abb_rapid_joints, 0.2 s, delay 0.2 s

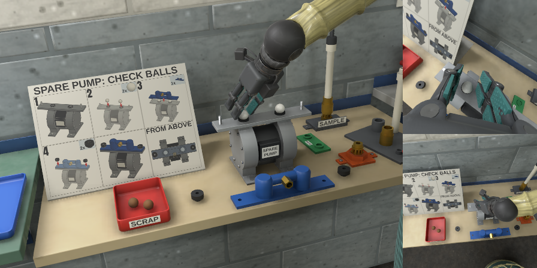R joints 131 9 70 115 83 56 93, 617 235 988, 54 26 -80, 36 -93 -6, 40. Torso joints 485. Camera -312 551 1406, 87 -19 -45, -25 -96 -8
MoveAbsJ [130.6,8.8,69.8,115.3,83.3,55.6,92.6], vmax, fine, tool0;
g_MoveTo 39.5;
Set_torso [484.8];

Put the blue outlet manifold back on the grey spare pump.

MoveAbsJ [131.3,9.1,70.5,115.1,84.6,56.1,91.6], vmax, fine, tool0;
